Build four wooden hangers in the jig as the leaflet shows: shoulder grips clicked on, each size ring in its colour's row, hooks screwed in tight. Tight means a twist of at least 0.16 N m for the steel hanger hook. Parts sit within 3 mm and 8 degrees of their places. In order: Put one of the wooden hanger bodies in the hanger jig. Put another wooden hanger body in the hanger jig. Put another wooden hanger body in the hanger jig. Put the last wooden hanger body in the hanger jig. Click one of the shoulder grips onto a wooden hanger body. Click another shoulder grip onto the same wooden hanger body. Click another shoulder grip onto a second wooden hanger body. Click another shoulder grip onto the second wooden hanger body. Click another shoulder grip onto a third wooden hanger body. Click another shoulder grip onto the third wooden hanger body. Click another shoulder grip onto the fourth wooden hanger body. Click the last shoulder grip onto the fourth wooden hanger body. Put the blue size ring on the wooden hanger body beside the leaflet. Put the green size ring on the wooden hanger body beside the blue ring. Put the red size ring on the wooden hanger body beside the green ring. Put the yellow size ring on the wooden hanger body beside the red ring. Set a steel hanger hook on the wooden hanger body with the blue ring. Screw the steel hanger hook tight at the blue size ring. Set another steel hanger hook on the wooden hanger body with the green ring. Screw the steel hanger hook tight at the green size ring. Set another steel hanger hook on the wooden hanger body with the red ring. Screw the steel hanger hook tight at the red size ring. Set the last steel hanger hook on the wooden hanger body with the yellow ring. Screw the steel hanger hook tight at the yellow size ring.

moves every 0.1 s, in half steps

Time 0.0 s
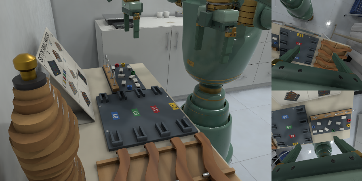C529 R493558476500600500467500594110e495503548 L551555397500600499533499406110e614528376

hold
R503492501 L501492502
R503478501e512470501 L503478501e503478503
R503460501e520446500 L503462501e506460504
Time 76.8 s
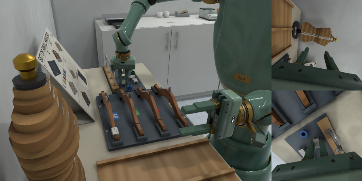C529 R483618479500600500400500504017e515525532 L523575345404500473500400501052e641568330

R499470498
R497444495500496500500
R495422489500490500500
R489410476500486500500
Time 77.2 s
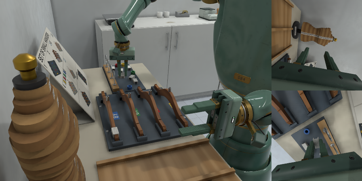C529 R482605477499600500400499499017e516522534 L523575345404500473500400501052e641568330

R481410463500484500500
R468438440500484500500e469498461
R459470420502484499500e452508434
R453498407502482499500e445514413
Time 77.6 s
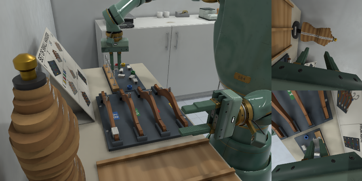C529 R474594463500600500401500487017e510521526 L523575345404500473500400501052e641568330

R452520405500482500500e450522406
R455534411498484501500e463532409
R459542420499484503500e473534413
R473540446499490503500
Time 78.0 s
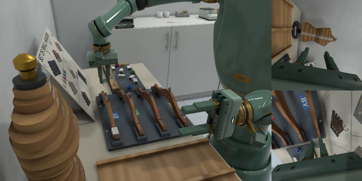C529 R465601444501600500403501475017e501527506 L523575345404500473500400501052e641568330

R486538469499494503500
R493528490
R500518500
R500508500
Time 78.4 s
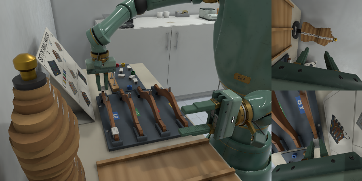C529 R463607442500600500404500473017e500531501 L523575345404500473500400501052e641568330

hold
hold
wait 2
R503502501
R502506499
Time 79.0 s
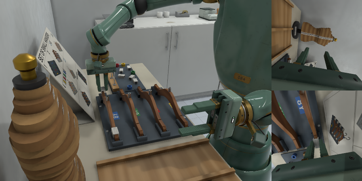C529 R463607442500600500404500473017e500531500 L523575345404500473500400501052e641568330

R502508499497500499500
R502512499
R502514499
R501516497
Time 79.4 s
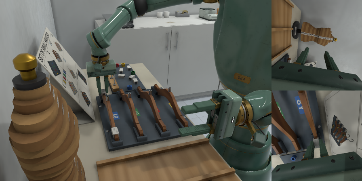C529 R463610442500600499404500473017e501532500 L523575345404500473500400501052e641568330

R500518500
R501520502
R500518500
R501522502
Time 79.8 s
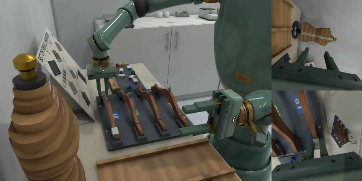C529 R463612442500600499404499473017e501534499 L523575345404499473500400501052e641568330

R500522500
hold
R501516502
R501512502
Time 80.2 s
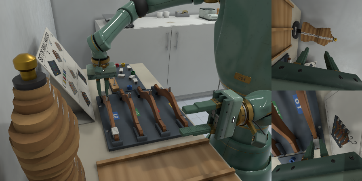C529 R463612442500600499404499473018e501534499 L523575345404500473500400501052e641568330

R500506500
R500502500
R500500500
hold
hold
